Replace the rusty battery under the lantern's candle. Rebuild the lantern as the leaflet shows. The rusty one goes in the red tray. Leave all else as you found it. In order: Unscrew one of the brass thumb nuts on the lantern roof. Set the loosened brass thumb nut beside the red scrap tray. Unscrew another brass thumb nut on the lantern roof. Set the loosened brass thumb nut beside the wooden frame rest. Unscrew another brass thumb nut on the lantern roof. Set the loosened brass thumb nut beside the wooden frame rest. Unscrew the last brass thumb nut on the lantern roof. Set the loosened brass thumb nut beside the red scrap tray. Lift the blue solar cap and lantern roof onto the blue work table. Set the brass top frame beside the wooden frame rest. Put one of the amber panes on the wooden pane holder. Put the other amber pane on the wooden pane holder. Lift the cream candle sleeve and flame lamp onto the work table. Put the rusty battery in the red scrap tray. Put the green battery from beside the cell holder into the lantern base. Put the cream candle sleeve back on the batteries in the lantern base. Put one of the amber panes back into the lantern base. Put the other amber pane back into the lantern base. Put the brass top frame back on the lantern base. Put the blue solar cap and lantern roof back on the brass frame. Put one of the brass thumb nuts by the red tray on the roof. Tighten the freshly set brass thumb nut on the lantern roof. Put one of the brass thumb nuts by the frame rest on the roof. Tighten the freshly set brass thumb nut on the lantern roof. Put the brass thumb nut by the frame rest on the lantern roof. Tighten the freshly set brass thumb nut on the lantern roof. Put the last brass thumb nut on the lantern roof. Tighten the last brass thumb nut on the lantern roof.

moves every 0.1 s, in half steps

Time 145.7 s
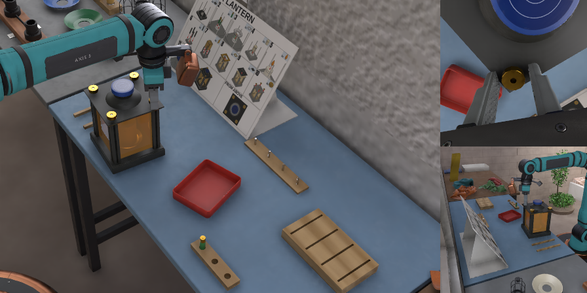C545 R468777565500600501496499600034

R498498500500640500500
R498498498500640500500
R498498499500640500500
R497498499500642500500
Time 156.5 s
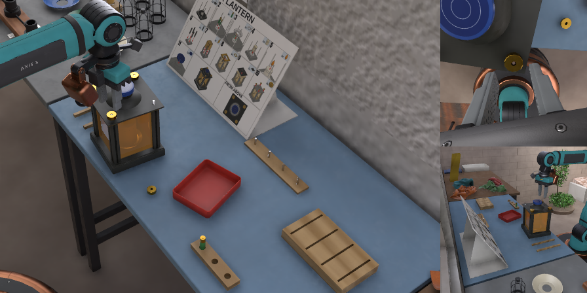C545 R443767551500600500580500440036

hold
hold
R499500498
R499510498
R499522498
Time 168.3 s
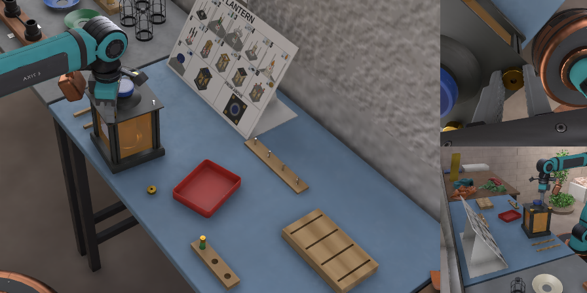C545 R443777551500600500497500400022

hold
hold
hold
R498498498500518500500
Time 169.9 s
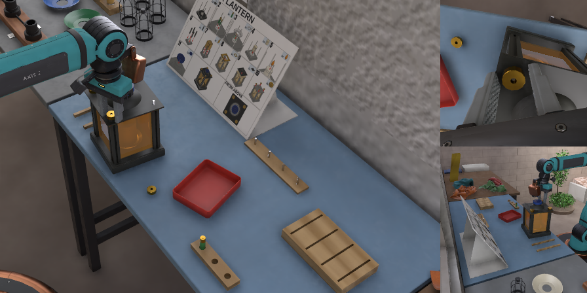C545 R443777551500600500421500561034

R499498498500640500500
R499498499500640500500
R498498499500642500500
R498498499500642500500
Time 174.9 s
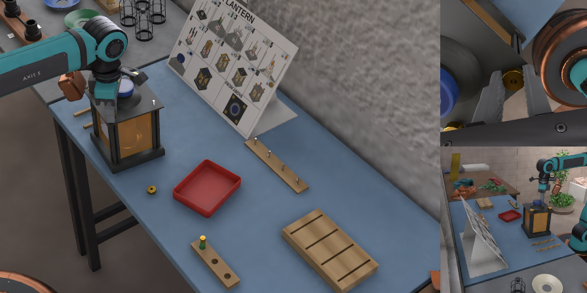C545 R443777551500600500496500400022

R498496500500500500512
hold
hold
R498500498
R498500498500510500500
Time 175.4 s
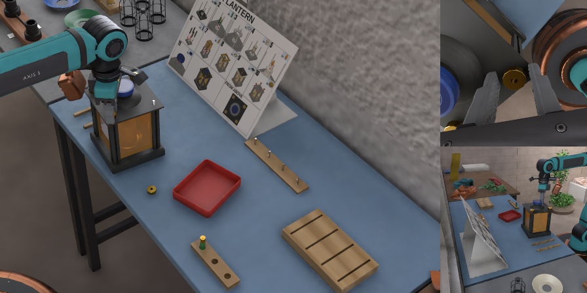C545 R443777551500600500496500400034

R498498498500550500500
R498498498500592500500
R498498498500626500500
R499498498500638500500
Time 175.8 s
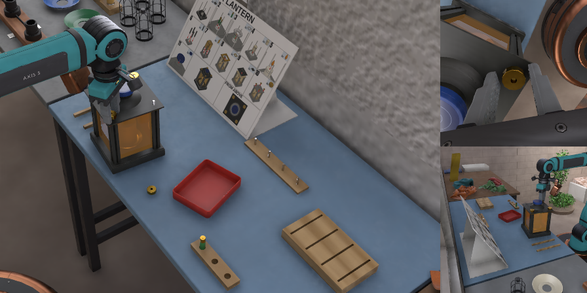C545 R443777551500600500457500410034

R499498498502642499500
R499498498502642499500
R498498499501640498500
R498498499502640501500
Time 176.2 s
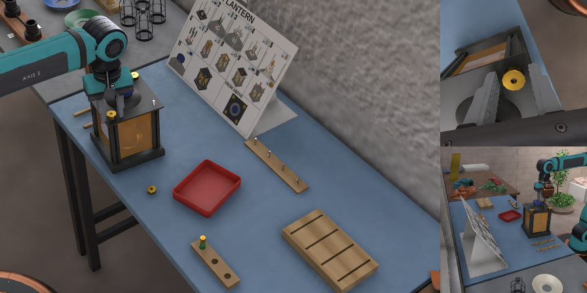C545 R443777551500600500405500470034

R498498499502640501500
R498498498500642500500
R498498498500642500500
R497498499500642500500
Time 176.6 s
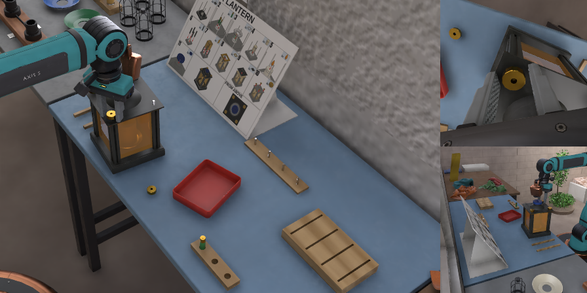C545 R443777551500600500413500548034

R497498499500642500500
R499496498500642500500
R498496499500642500500
R498498499500640500500
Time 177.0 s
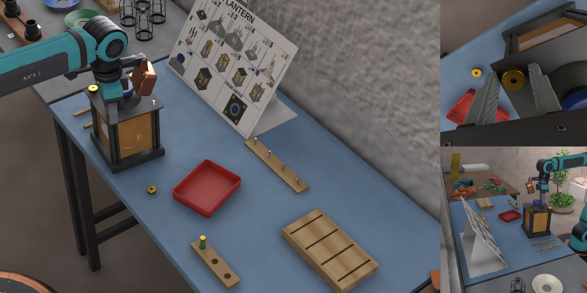C545 R443777551500600500476500597034

R498498500500640500500
R498498498500640500500
R498498498500642500500
R499498498500642500500
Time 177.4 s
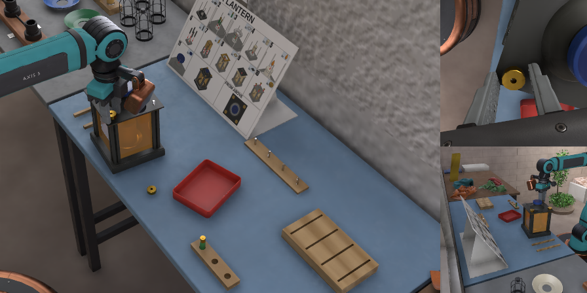C545 R443777551500600501554499584034

R499498498500642500500
R499498499499642501500
R498498499499634502500
R498498499499596502500
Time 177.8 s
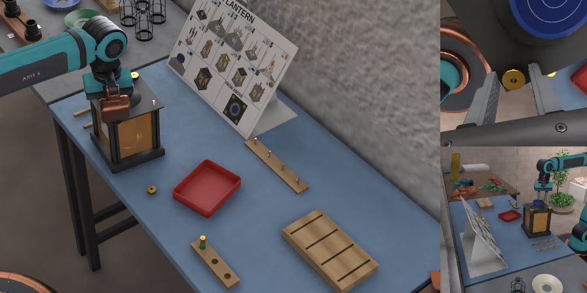C545 R443777550500600500598500519034

R498498500500552500500
hold
hold
hold
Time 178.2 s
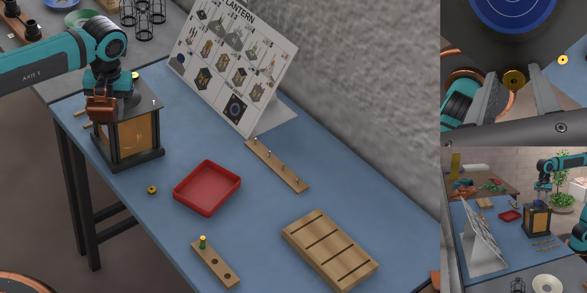C545 R443777551500600500600500496034

hold
R500498498500500500466
hold
hold
hold
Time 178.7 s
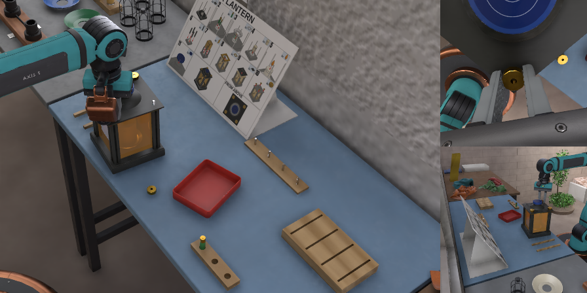C545 R443777551500600500600500496022

R498498498500476500500
R498498498500432500500
R498498498500390500500
R498496498500368500500
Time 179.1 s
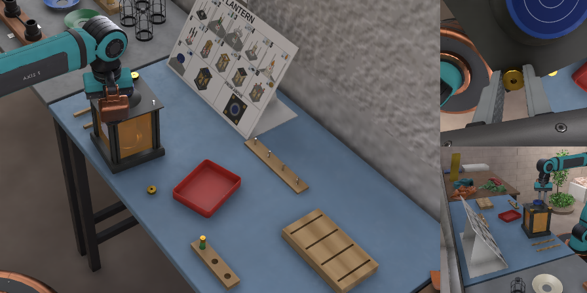C545 R443777551500600500594500535022

R499496498500360500500
R498496499500360500500
R498496499501358498500
R499496498502358499500
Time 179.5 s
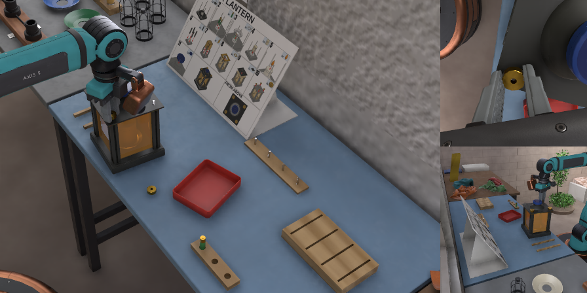C545 R443777551500600500539500592022

R499496498502358499500
R499496498500358500500
R500496498500360500500
R500496500500358498500
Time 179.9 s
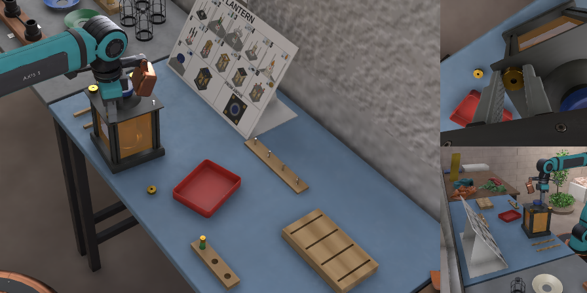C545 R443777550500600500460500592022

R498496499501358498500
R498496499501358498500
R499496499500360500500
R499496498500360500500
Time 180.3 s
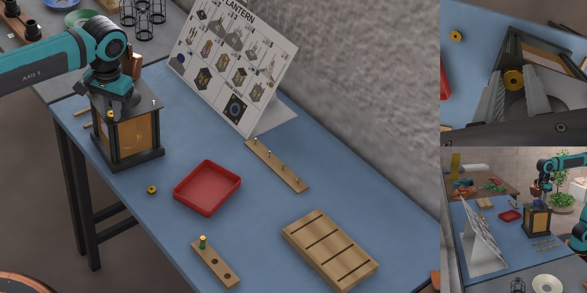C545 R443777550500600500406500533022

R500494500500358500500
R498494500500358500500
R498494500500358500500
R498494500500358500500
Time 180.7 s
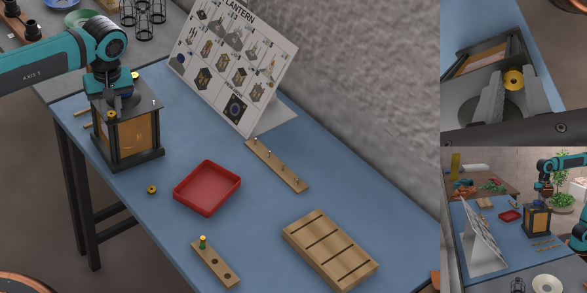C545 R443777550500600500411500454022

R498494499500358500500
R498494499500358500500
R499494499500360500500
R497494499500380500500
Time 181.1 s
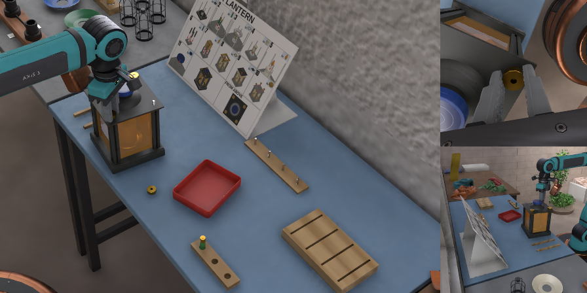C545 R443776551500600500472500404022

R497496499500422500500
hold
hold
hold
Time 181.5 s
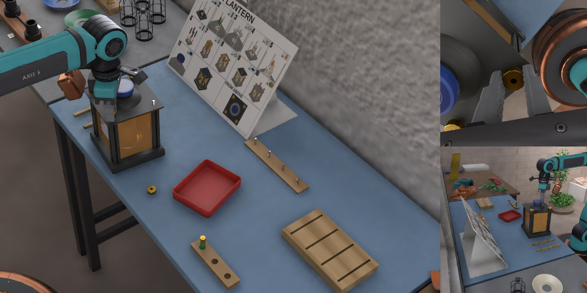C545 R443776551500600500496500400022

hold
R500478498
R500458500
R500438510500510500500
R501432524500522500500
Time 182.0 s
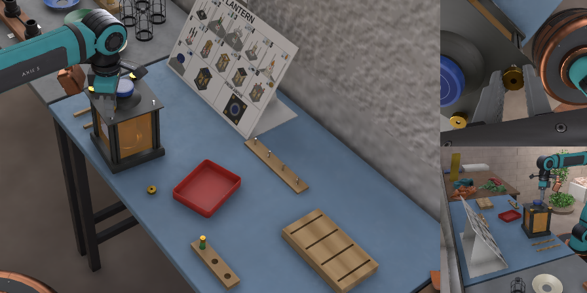C545 R443771551500600500495500400022

R505442556500552500500
R507456588500582500500
R509478614500604500500
R511490624502616499500
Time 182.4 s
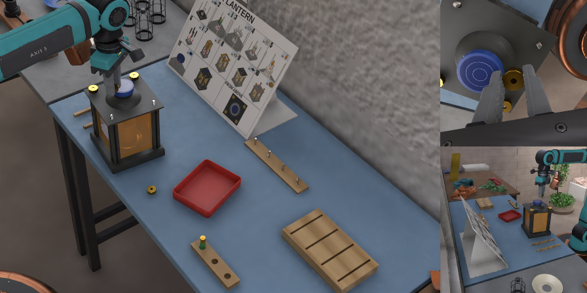C545 R444763563500600499458500409022

R510502626503620501500
R510508627503624501500
R511518627503624500500
R511528630501626498500
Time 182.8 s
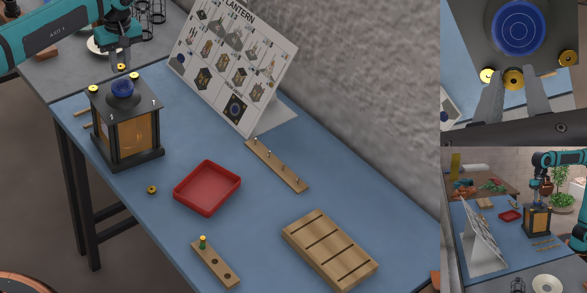C545 R447764584500600500409500458022

R511538620503618499500
R509544603502602500500
R508556585502584500500
R505578574502574500500
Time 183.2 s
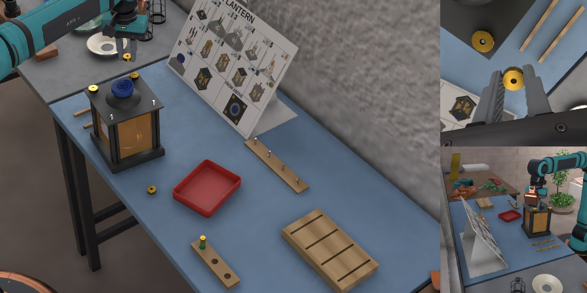C545 R448771603500600500402500519022

R506604572502572500500
R505626574500574500500
R507638573500574500500
R506646570500572500500
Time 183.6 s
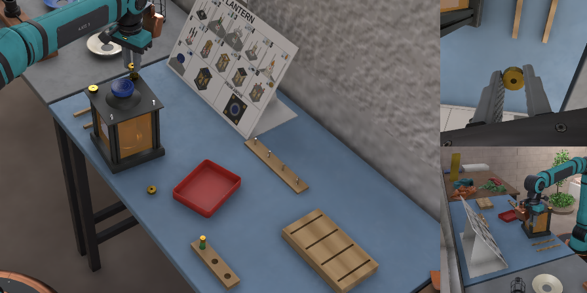C545 R450790615500600500418500558022

R505644560502562499500
R501640544502546499500
R501622525501528499500
R499594510
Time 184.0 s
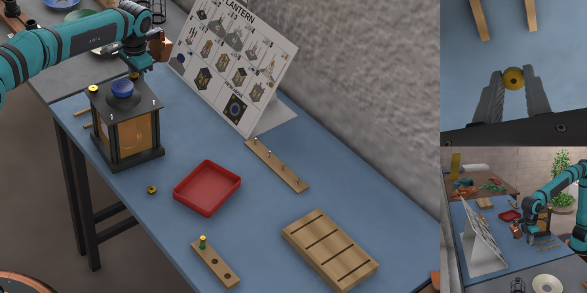C545 R451814624500600500439500579022

R500562503
R498530499
R498510499
hold
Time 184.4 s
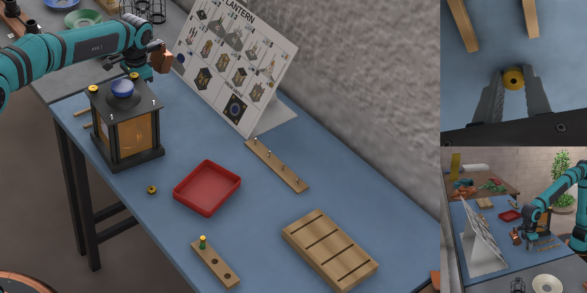C545 R451822624500600500441500580022

hold
hold
R498498499500500500514
hold
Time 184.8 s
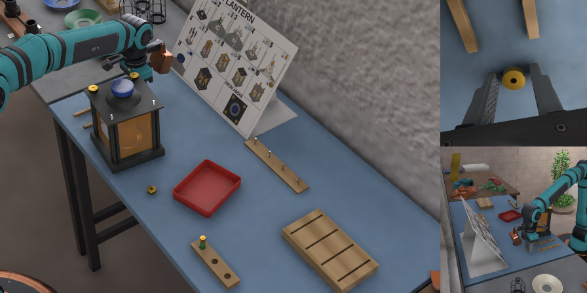C545 R451823624500600500440500580036

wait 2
R501488498
R501472498
R500444497500502500500
R496414492500506500500
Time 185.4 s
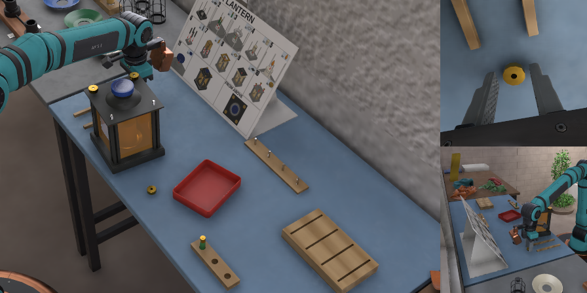C545 R451819624500600500441500580036

R490384483500518500500
R485366467500538500500
R477356452500556500500
R472356438500572500500
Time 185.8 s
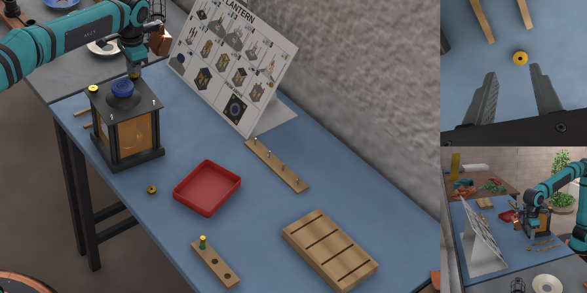C545 R449799620500600500456500590036

R465362427500586500500
R461370415500602500500
R455386403500616502500
R450408394500626502500
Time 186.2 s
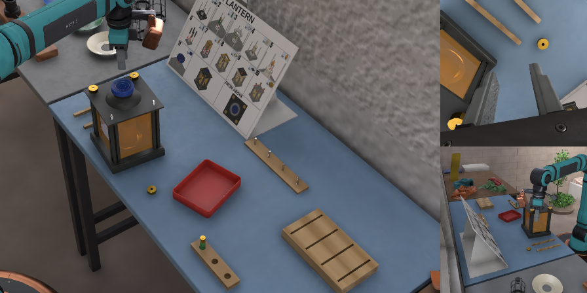C545 R443777607500600501509499600036

R448434390500632502500
R448456388498636501500
R450470391498634501500
R453482397498624501500
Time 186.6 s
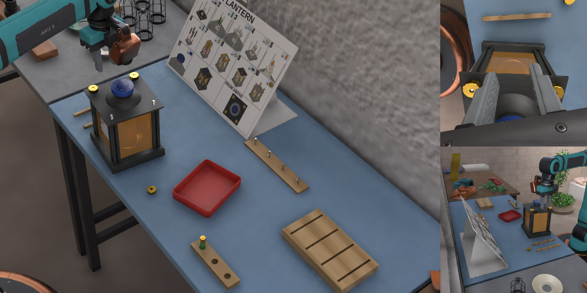C545 R435768589500600501576499565036

R460488412499606502500
R468492432499580502500
R478496457499552502500
R488498476498528499500
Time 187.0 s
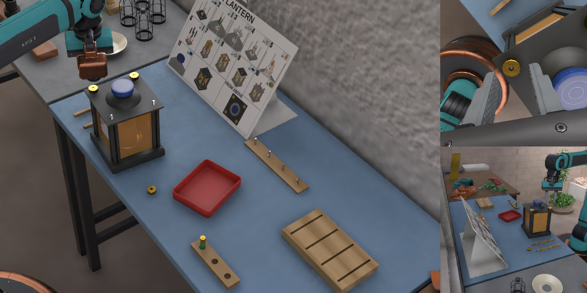C545 R429767577500600501598500522036

hold
hold
hold
hold
R498510500
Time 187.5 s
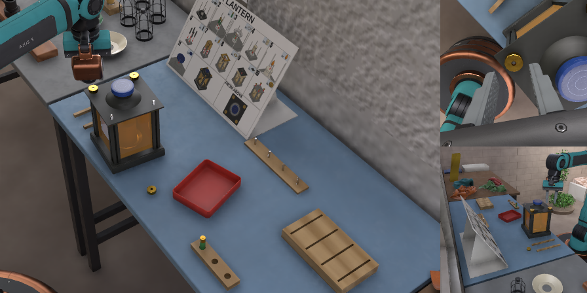C545 R428767575500600500599500514036

R500522500
R500540500
R500548498
R498546498
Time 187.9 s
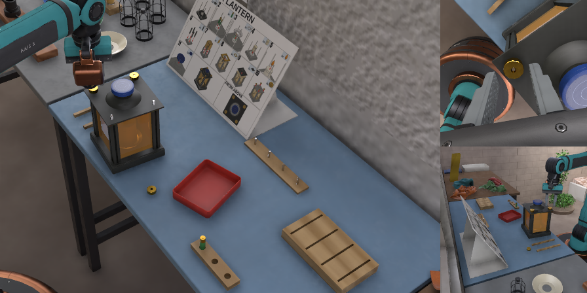C545 R429772576500600500599500514036

R498536498
R498520498
hold
R498502498
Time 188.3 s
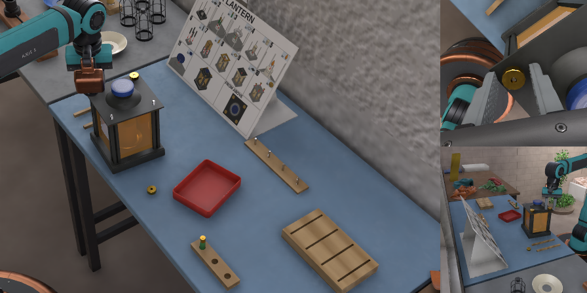C545 R428777576500600500599500514036

hold
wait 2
R498498500502500500464
hold
hold
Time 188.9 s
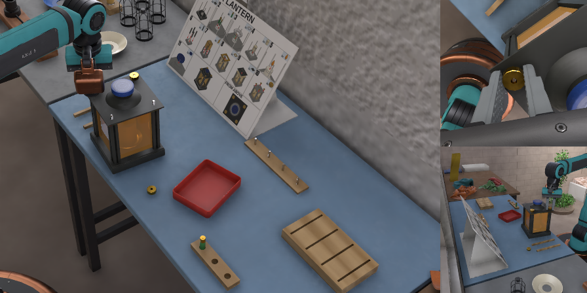C545 R428777576500600500599500514022

R498498498500500500500
R498498498500492500500
R498498498500454500500
R498496498500410500500
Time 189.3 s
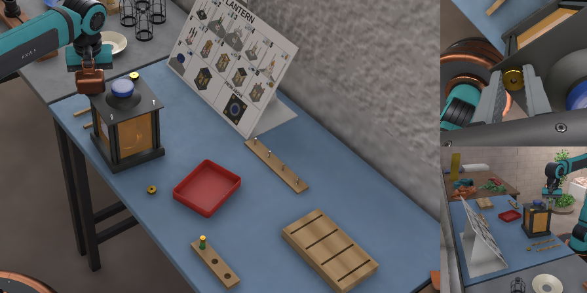C545 R428777576500600501598500520022

R498496498500376500500
R499498497500362500500
R498496499500360500500
R499496499499358499500
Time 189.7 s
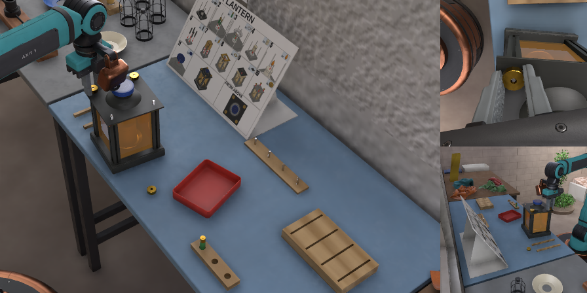C545 R428777576500600500559500581022

R499496498499358498500
R499496498499358498500
R500496498500358500500
R498496498500358500500
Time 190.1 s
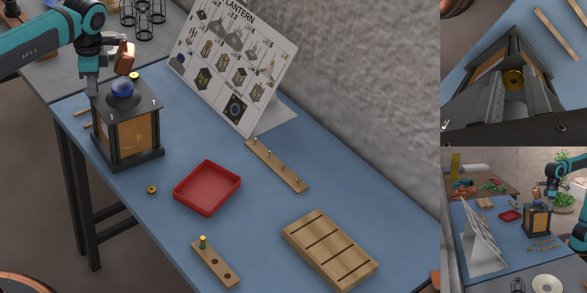C545 R428777576500600500481500598022

R498496498500358500500
R498496499500360500500
R498496499501360498500
R499496499501358499500
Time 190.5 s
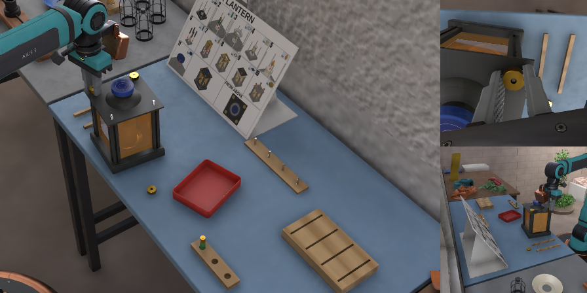C545 R428777576500600500416500554022

R499496498502358499500
R499496498500358500500
R498496498500358500500
R498496498500358500500
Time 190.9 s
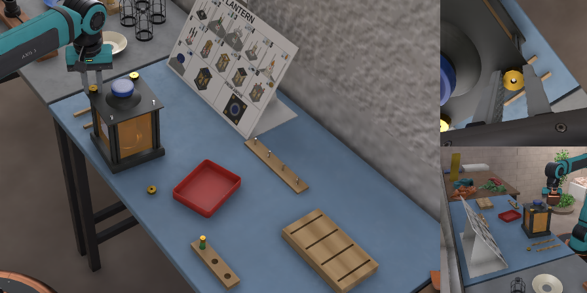C545 R428777576500600500403500475022

R498496500500358500500
R498496499500358500500
R498496499500358500500
R499496498500358500500
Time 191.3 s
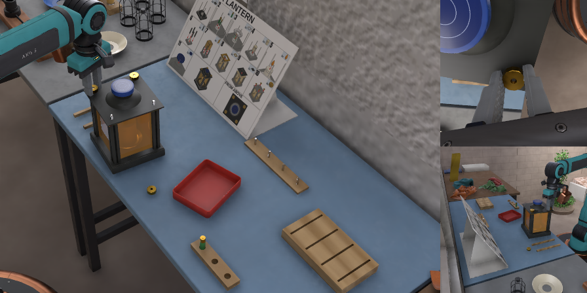C545 R428777576500600500452500412022

R499496498500358500500
R498496499500358500500
R498496498500358500500
R498498498500366500500
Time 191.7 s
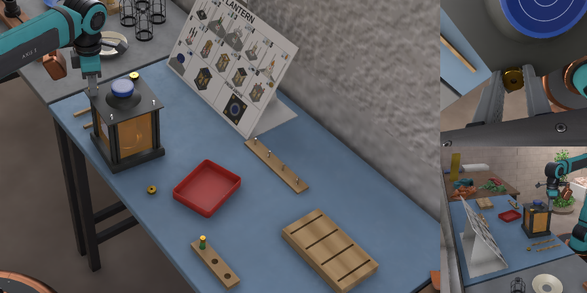C545 R428777576500600500531500405022

R498498499500404500500
R498498499500448500500
hold
hold
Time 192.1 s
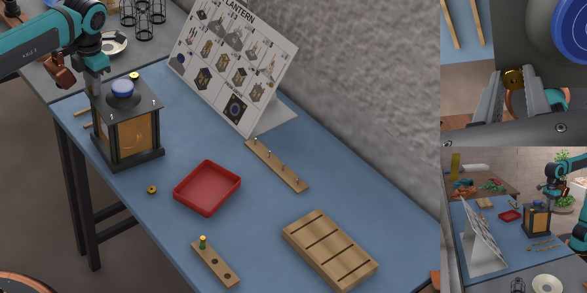C545 R428777576500600500567500426022

hold
hold
R499498499500500500512
hold
hold
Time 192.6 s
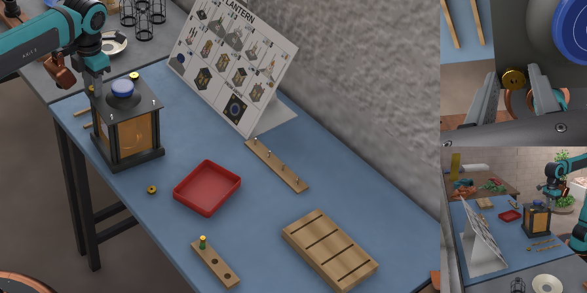C545 R428777576500600500568500426034

hold
R499498499501524499500
R499498499501566499500
R498496499500608500500
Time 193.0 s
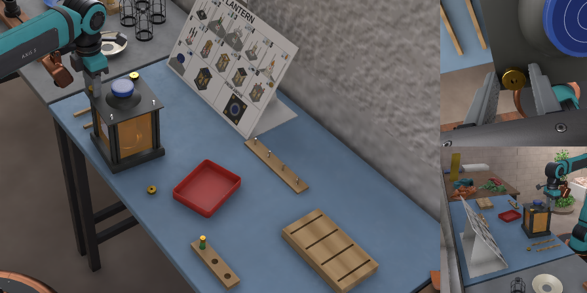C545 R428777576500600500552500414034

R498496499500630500500
R499498497500638500500
R499498498502640501500
R498498498502640500500
